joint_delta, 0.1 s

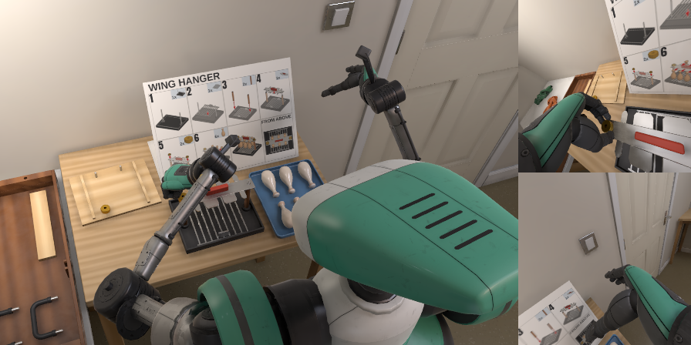R joints 36 28 -9 114 10 -87 89, 596 -273 339, 66 40 -64, 51 -86 0, 96, tips 15 -12 123, 21 106 124, 4 106 125, -13 107 122, -28 104 102. L joints 48 29 -52 101 16 -106 84, 520 155 134, 0 -1 -100, -75 -67 0, 19, tips 15 -30 124, 24 -64 125, 6 -64 125, -10 -40 66, -21 -39 60. Torso joints 358. Base. Camera -262 342 1166, 58 -29 -76, -36 -93 8

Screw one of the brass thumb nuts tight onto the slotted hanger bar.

R500500499499500500500500i500500500r500500500 L490605496565598685295483t501486496i499504498m500508497r500500497l501500497 B500500500
